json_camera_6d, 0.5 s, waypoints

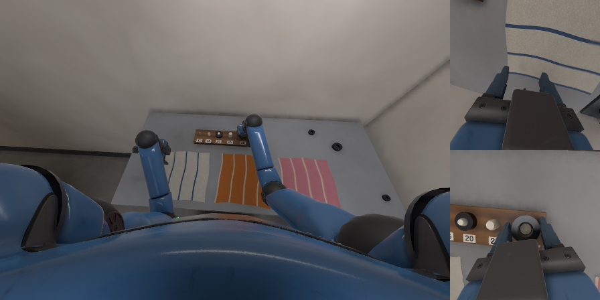R 111 -103 900, -8 9 99, 98 -17 9, 58. L -306 31 781, -5 31 95, -6 95 -31, 66. Base. Camera 1586, 0 -50 -87
{"right": {"position": [0.111, -0.103, 0.900], "rotation": [-0.176, -0.981, 0.078, 0.981, -0.168, 0.094], "gripper": 0.058}, "left": {"position": [-0.306, 0.031, 0.781], "rotation": [0.997, 0.075, 0.026, -0.064, 0.948, -0.311], "gripper": 0.066}, "base": [0.000, 0.000, 0.000]}

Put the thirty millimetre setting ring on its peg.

{"right": {"position": [0.111, -0.095, 0.914], "rotation": [-0.176, -0.981, 0.076, 0.981, -0.169, 0.093], "gripper": 0.048}, "left": {"position": [-0.305, 0.031, 0.780], "rotation": [0.997, 0.076, 0.026, -0.064, 0.948, -0.311], "gripper": 0.066}, "base": [0.000, 0.000, 0.000]}
